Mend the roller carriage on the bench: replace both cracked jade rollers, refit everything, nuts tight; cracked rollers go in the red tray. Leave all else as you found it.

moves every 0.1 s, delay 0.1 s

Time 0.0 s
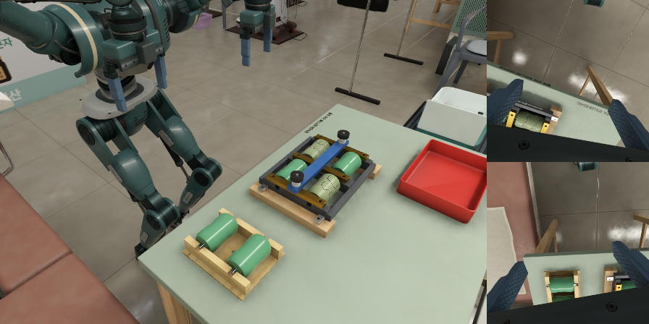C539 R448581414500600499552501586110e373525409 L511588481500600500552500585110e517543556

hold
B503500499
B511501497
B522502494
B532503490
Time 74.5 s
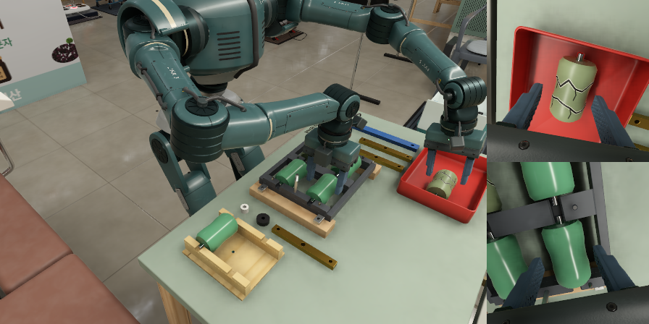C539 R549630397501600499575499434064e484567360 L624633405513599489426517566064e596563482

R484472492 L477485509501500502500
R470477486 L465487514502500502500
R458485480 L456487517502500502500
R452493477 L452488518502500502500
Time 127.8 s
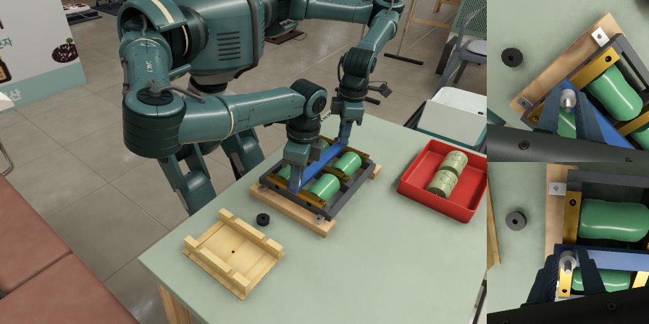C539 R532627394501600500540500592031e469561355 L568628438500600500489500401018e603564503

R500492500 L500492500
R500485500 L500484500
R500479500 L500478500
R499476499500498500500e498485500 L500475501500498500500e500494501
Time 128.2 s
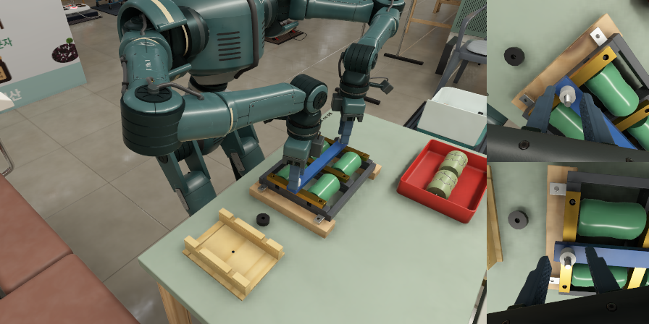C539 R532624394501600500540500592045e469559355 L568625438500600500489500401037e603562504

R493482495500492500500 L501479507500490500500e501489506
R485491490500485500500 L503488515500481500500e503489515
R475504484500480501500 L507500526500475500500e502497527
R469515480500479501500 L509511535500472501500
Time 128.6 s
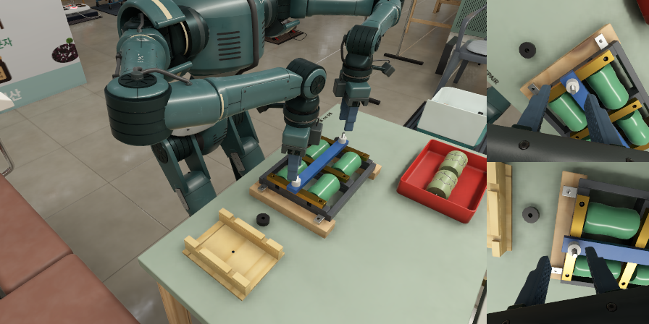C539 R528616392501600500528500596045e464555354 L569616441501600500504500400044e604558507

R470525480500481500500 L509523536500473501500
R474531482500483500500 L507531531501476500500
R481533487500488501500 L506535524501481500500
R489529493500493500500 L505534518500486500500
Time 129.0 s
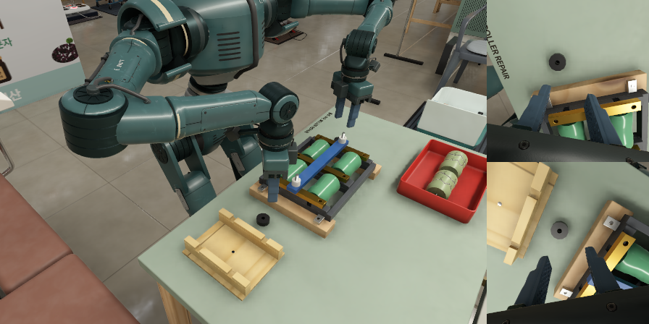C539 R515626384501600500499500600045e448559353 L572625456500600500543500410044e604562523

R495522497500496500500 L503527511500491500500
R498516499 L501519506500496500500
R500510499 L501512503
R501505500 L501507502500499499500
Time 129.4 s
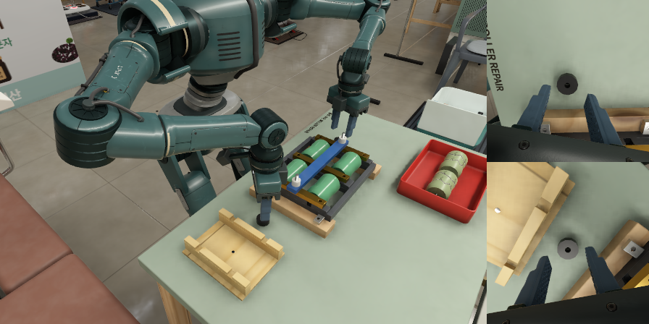C539 R512637382500600500492500600045e446563353 L574637461500600500556500417044e603567529

R500502501
R500501500
L500500499
hold
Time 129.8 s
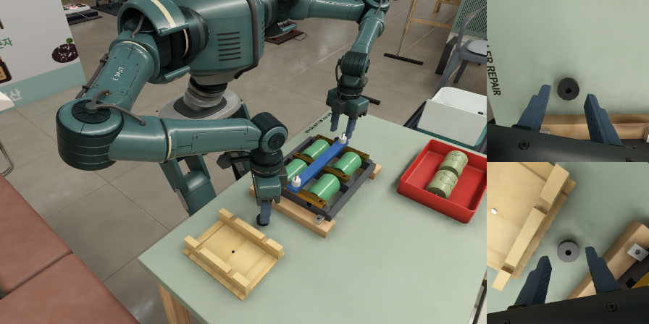C539 R512638382500600500492500600045e446564353 L574639462500600500557500418044e602568530

hold
hold
R500505500 L500505500
R500511500 L500511500
R500515500 L500514500
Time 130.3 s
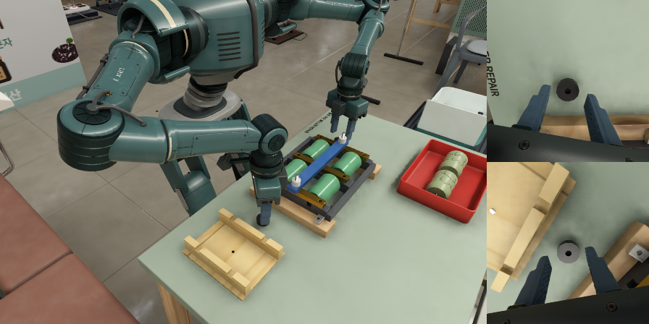C539 R512640382500600500492500600045e446565353 L574641462500600500557500418044e602569529

R500515501e503503500 L500515500e500503497
R500511500 L500511500
R500506500 L501506500
L500503500
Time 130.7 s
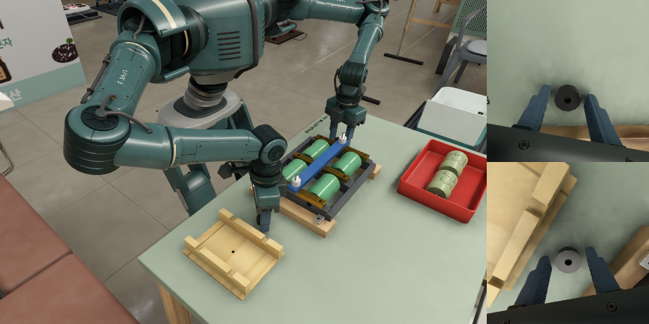C539 R512645382500600500492500600045e448566353 L574646462500600500557500418044e602570528

hold
R500500500
hold
R500500500500500500479 L500500500500500501480
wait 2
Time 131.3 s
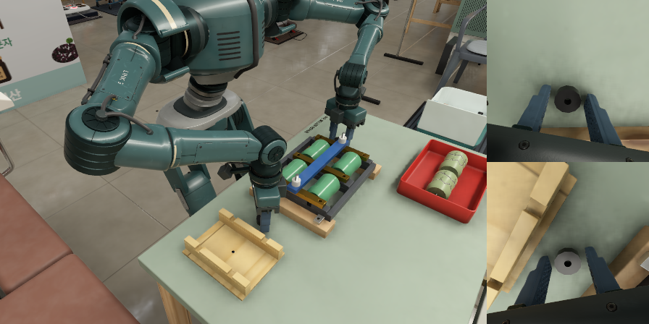C539 R512645382500600500492500600043e448567353 L574646462500600500557500418040e602571528

hold
hold
L500500501500500500494
R500499500 L500499501
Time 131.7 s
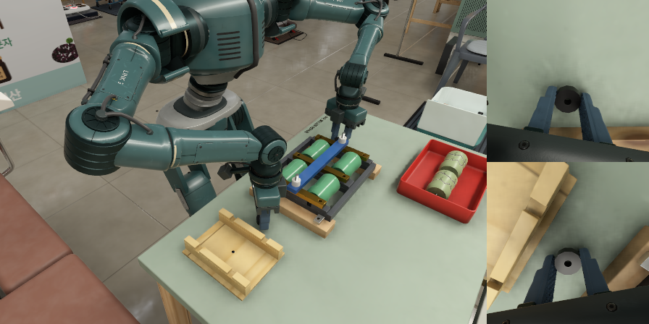C539 R512645382500600500492500600031e448567353 L574646462500600500557500418030e602571528

R500495500500500500504 L500495500
R500488500 L500489499
R501477500 L499478499
R502468501500498500500 L499467497500499500500
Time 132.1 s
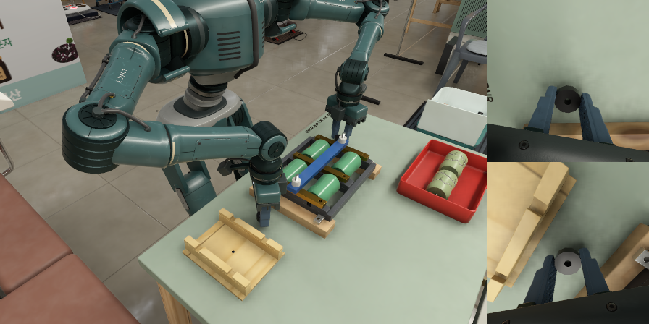C539 R512642382500600500492500600031e447566353 L574643462499600500557500418030e602570529

R505461503500496500500 L498461493501498500500
R510459507500494500500 L496458486501497500500
R518462512500492500500 L494462477500496500500e505482476
R524469516500490501500e529483500 L492469470500495500500
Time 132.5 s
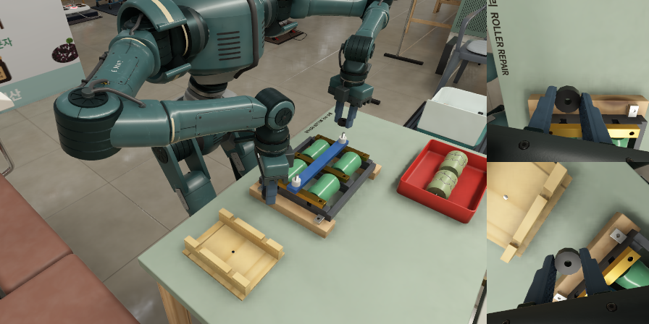C539 R516624384501600500485501599031e448559353 L573625457500600501560500420030e603564526

R528480518500490501500 L491480465500495500500
R529491518500490500500 L491492465500495500500
R523499515500492499500 L493500472500496500500
R515502510500494499500 L496502481499497500500
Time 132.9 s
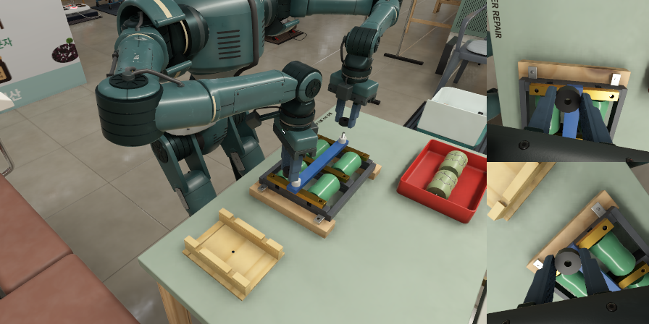C539 R528617392500600499470500595031e463554353 L569618442500600501566501425030e604559510

R509503506 L497502489
R505502503500499500500 L498502494
R502501502500499500500 L500501497
hold
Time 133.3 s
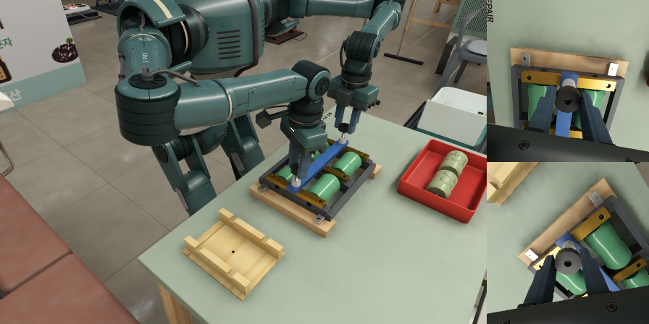C539 R532618394500600499466501594031e469555355 L567619438500600500567500426030e603559504

R500500500 L500500500
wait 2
R500502500 L500502500
R500505500 L500504500
R500506500 L500505500
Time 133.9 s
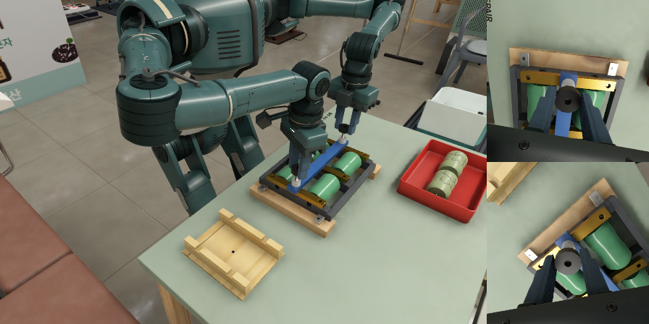C539 R532618394500600499465501594031e469555355 L568620438500600500567500426030e603560504

R500505500 L500506500
R500506500 L500506500
R500507500 L500506500
R500505500 L500505500
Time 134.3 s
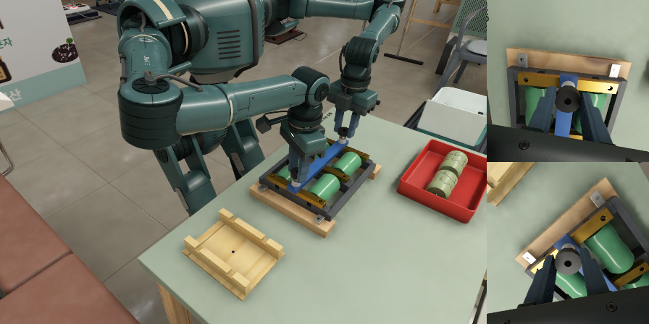C539 R532621394500600499465501594031e469557355 L568622438500600500567500426030e603561504

R500504500 L500505500
R500503499
hold
hold
R500501500500502500500 L500502500500502500500
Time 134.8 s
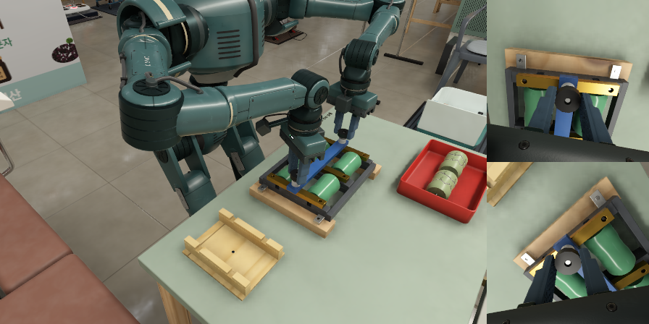C539 R532622394500600500465500594031e469557355 L568623438500600500567500426030e603562504

R500501500500508500500 L500502500500507500500
R500501500500526500500 L500502500500525500500
R500501499500544500500e499500499 L500502500500544500500
R500501499500552500500 L500502500500553500500
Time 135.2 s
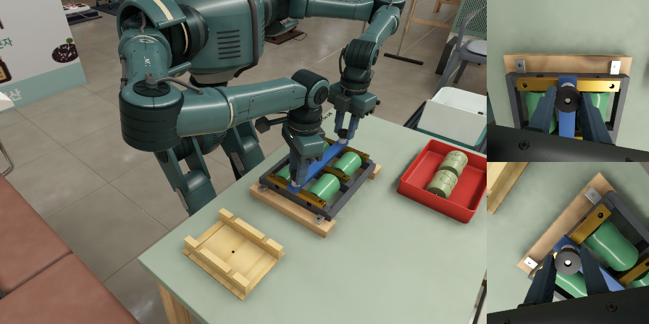C539 R532622394500600500483500599031e469558355 L568623438500600500553500415030e603562504

R500501499500554500500 L500502500500554500500
R500501499499554500500 L500502501500554500500
R500501499499554500500e501499500 L500502501500555500500
R500501499500555500500 L500502501500555500500
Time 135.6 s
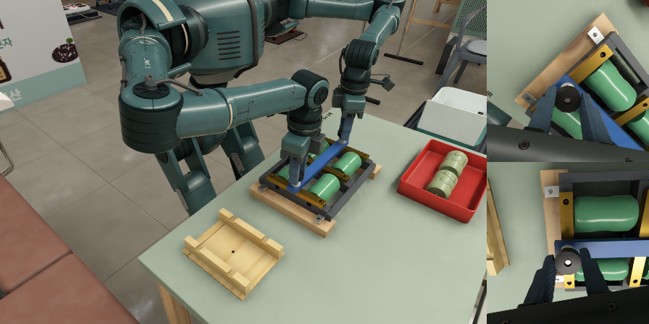C539 R532622394500600500559500581031e469559355 L568623438500600500475500403030e603561504

R500501499499555500500 L500502501500554500500e500496500
R499501499499554500500 L500502501500554500500
R499501499500554500500 L500502501500555500500
R499501499499554500500 L500502501500555499500
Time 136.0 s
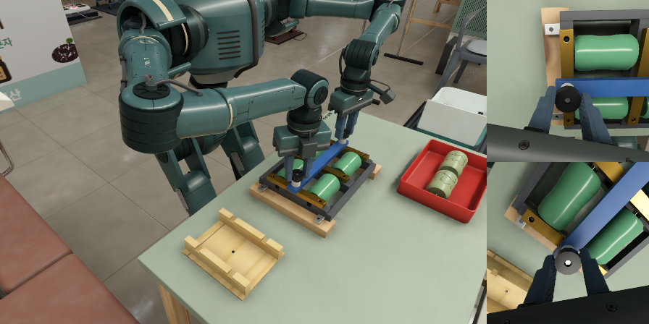C539 R532622394501600500599499511031e469559355 L568623437500600500412500452030e603560503

R499501499499554500500 L501502501500554499500
R499501499500554500500e500502500 L501502501500554499500e500496501
R499501499500554500500 L501502501500554499500
R499501499500554500500 L501502501500555499500
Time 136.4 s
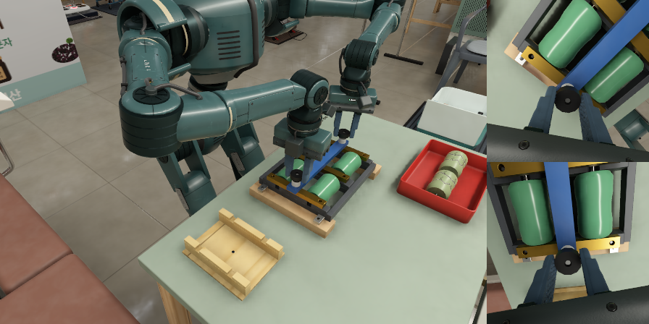C539 R532622394501600500575499434031e469560355 L567624437500600500405500532030e603559503

R499501499500554500500e501500501 L501502501500555499500
R499501499500554501500 L501502501500554499500
R499501499500554501500 L501502501500554499500
R499501499500554500500 L501502501500554499500
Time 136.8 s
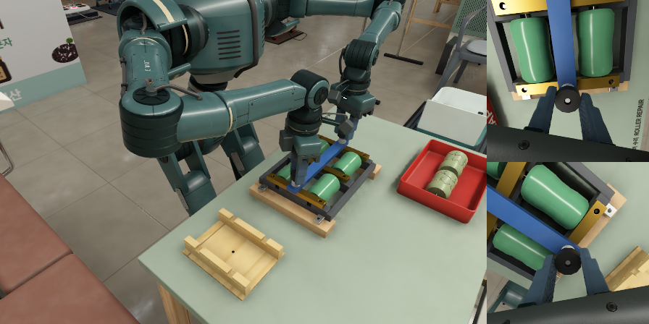C539 R532622394501600500503500400031e469560355 L567624438499600500459500591030e603558503

R499501500500554500500 L501502501500554500500
R499501500500554501500e499501499 L501502501500555500500e501498501
R499501500500553501500 L501502500500555500500
R499501500500553500500 L501502500500554500500
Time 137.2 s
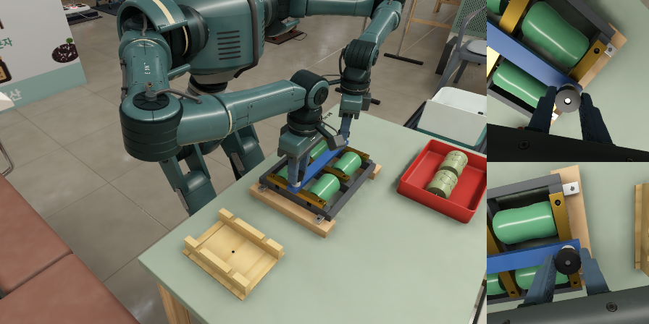C539 R532622394501600500428500430031e469562355 L567624438499600500540500592030e603557503

R499501500500554500500 L501502500499554500500e500497501
R499501500500554500500 L501502500500554500500
R499501500500554500500 L501502500500555500500
R499501500500554500500 L501502500500555500500
